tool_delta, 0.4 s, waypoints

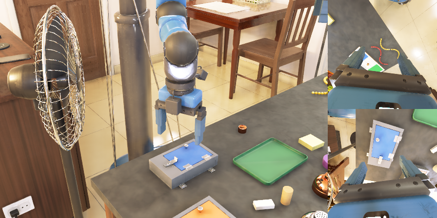R 33 452 679, 0 100 0, 88 0 -48, 94. L 538 271 1131, 0 100 0, 22 0 98, 94. Base. Camera 571, -1 49 87, 100 2 0

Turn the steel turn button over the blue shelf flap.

R500500494500500500500 L500500500 B500500500
